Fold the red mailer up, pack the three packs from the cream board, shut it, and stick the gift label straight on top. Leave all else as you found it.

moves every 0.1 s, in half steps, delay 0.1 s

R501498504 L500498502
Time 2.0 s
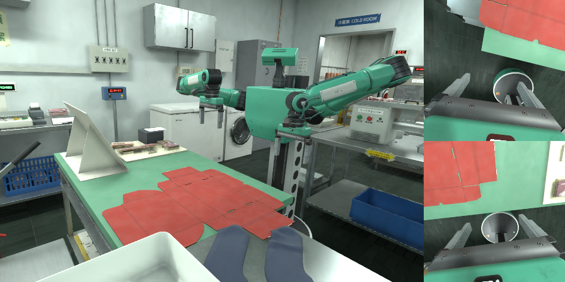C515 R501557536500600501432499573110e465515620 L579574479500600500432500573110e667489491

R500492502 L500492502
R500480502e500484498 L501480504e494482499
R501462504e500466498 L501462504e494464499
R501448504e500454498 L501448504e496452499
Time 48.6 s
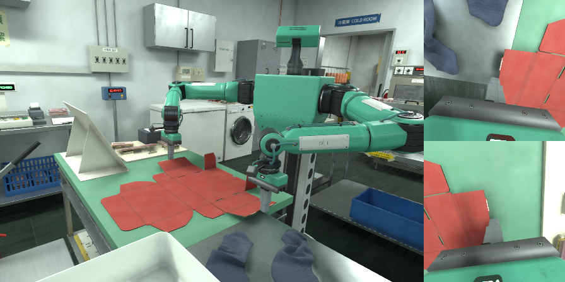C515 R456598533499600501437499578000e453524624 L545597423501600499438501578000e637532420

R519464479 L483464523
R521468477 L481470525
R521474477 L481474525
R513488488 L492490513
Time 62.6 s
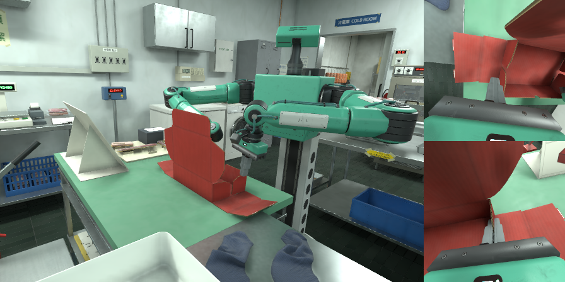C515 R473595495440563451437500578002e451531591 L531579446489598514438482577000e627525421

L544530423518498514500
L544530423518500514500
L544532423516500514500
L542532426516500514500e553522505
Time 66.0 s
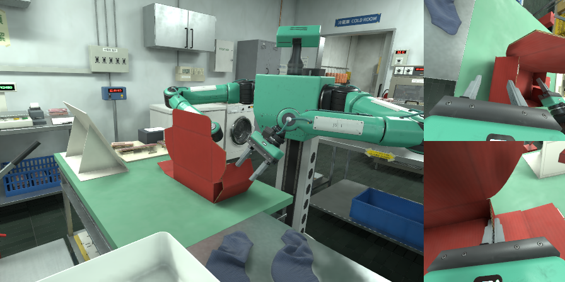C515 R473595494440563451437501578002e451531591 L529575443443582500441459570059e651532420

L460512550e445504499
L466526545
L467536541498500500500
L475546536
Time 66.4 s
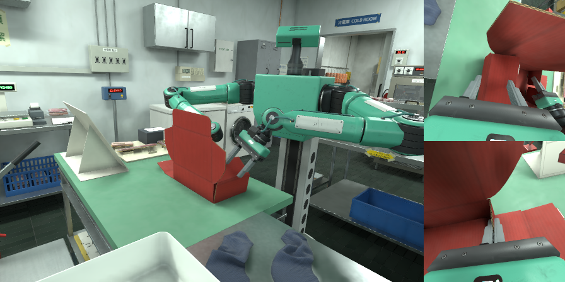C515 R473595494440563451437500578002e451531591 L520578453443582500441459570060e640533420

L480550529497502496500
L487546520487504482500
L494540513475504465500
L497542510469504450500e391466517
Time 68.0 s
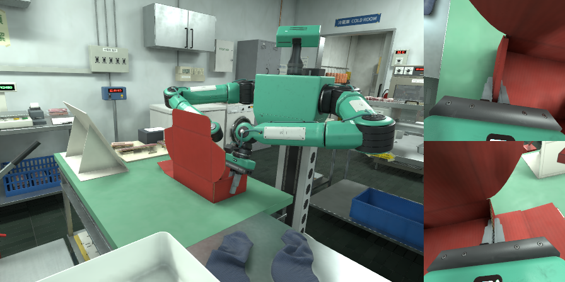C515 R473595495439563451437500578002e451531591 L521599454476595481436499577009e617534424

L496504499489500510500
L494506497483500521500
L491506493477500527500
L491510493478500529500
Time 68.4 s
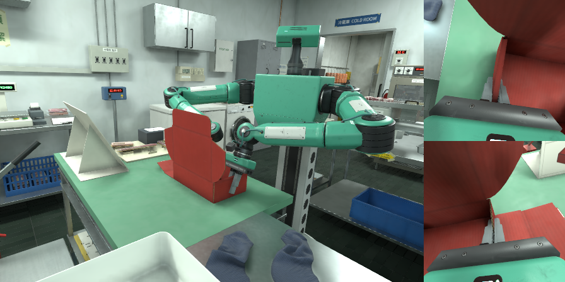C515 R473595495439563451438500578002e451531591 L520599453470592474436501577009e617534424

L493516495485500520500
L496522499491500511500
hold
hold
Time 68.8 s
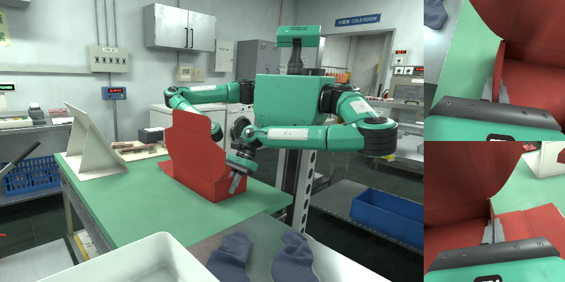C515 R473595495439563451438500578002e451531591 L519598452461585466436501577009e619536424

L500526500e498510502
L500530500
L500534502
L500538502
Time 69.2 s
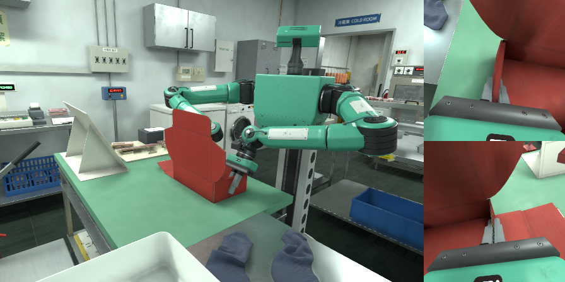C515 R473595495439563451438500578002e451531591 L519598452460585466436501577009e619536423

L500544502
L500546502
hold
hold
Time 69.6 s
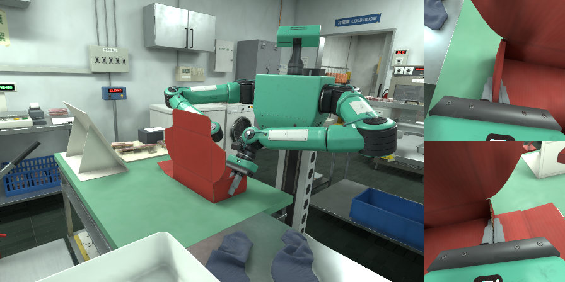C515 R473595495439563451438500578002e451531590 L519599452459584465436501577009e619537424

hold
R509490509502498500523 L500524502
R521468517505498493500 L500508502
R521432521509498481500 L500506502
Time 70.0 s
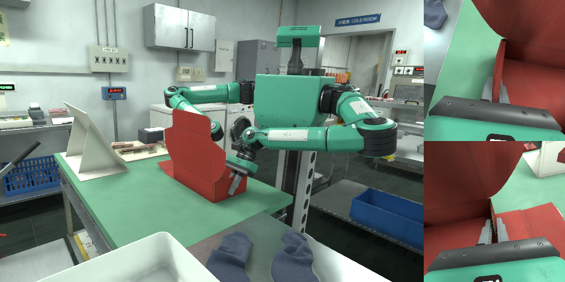C515 R475593496441565452437500577025e451529592 L519599452459584465436501577009e619537424

R516414528513498464475 L500504502
R494432559515496447500
R471468587514494440500
R456500591509492444500
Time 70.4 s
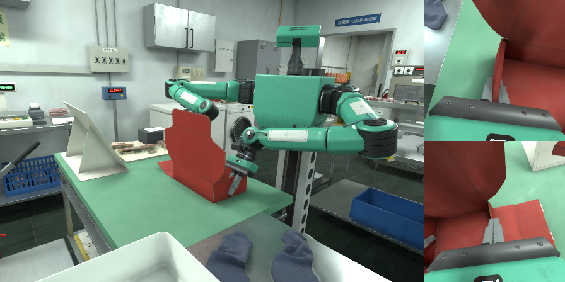C515 R475581505463582457437511577000e450520604 L519599452459584465436500577009e619537424

R450520579504492453500
R449532572504490457500 L502504500
R449532570505490459500
R449532570505490459500
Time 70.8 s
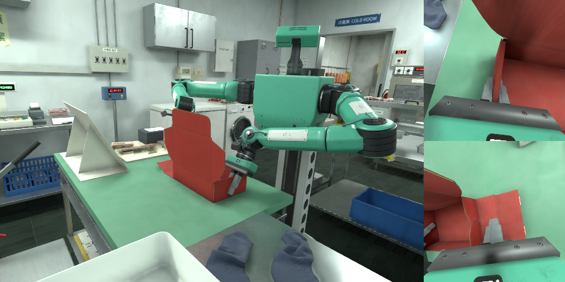C515 R465585521496591460439530573000e455520633 L519599453459584465436500577009e619537424

R453534567505490463500
R461544552510488468500
R472550534513488476500
R488534514
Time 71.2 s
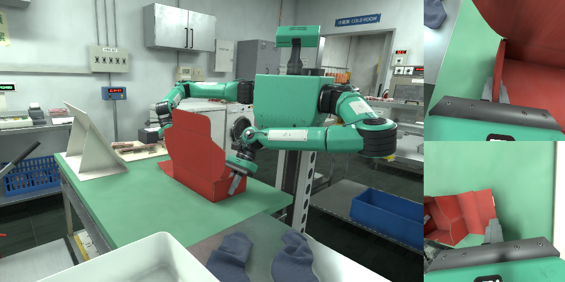C515 R455593534522591465442541570000e459523643 L519599453459584465436500577009e619537424

R499512504504498497500
R502498502502500500500
hold
hold
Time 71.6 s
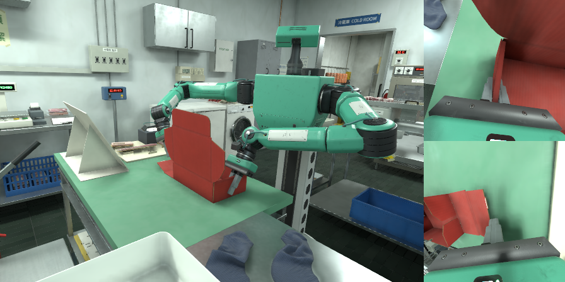C515 R454596535526591468442541571000e458524642 L519599453459584466436500577009e619537424

hold
hold
R501522492500498502500e491498479
R502540484500496502500
R505534481
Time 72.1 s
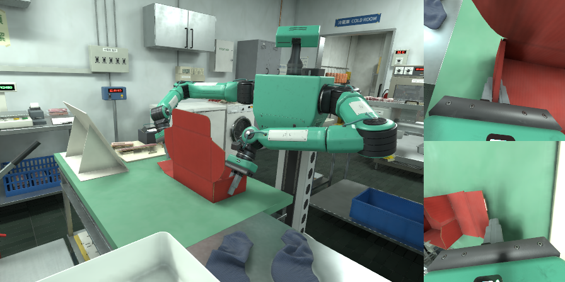C515 R454599534526591469441541570000e458524640 L519599453459584466436500577009e619537424

R512512484
R516484486497502505500
R516462484493504509500
R523440477488508514500
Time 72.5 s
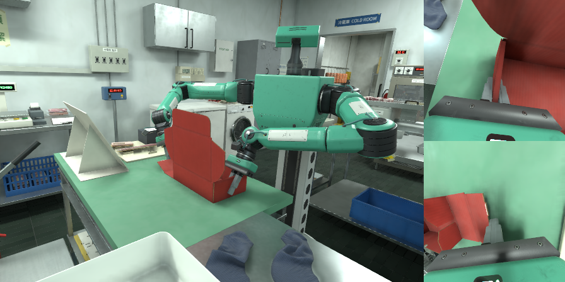C515 R456600531524591467441540570000e457524637 L519599453459584465436501577009e619537424

R530428470484510518520 L502504500502500500500
R532426467483512521500
R532432467482512519537
R532444467482512519500
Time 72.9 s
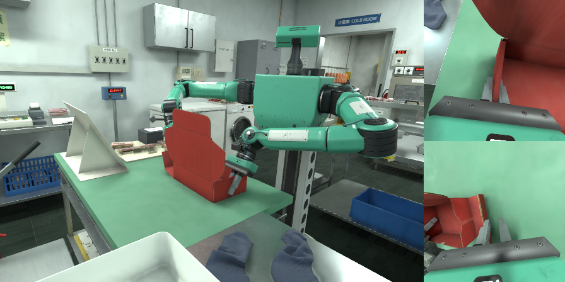C515 R461586525509590456441540570030e458522641 L519599453459585466436500577009e619537423

R534454465483510521519
R537464459482510519500
R542472454486508516500
R546480451491506509500e482490444
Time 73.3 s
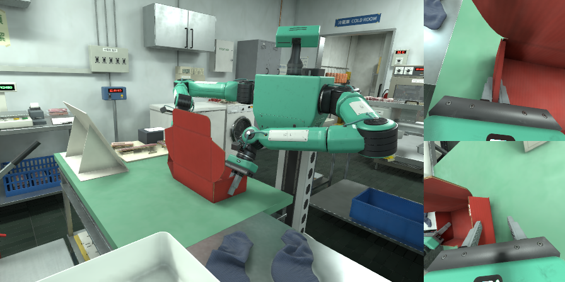C515 R467578517493584446441541570060e458521639 L519599453459585466436500577009e619537423

R548486449
R546498449
R544512452
R538526456
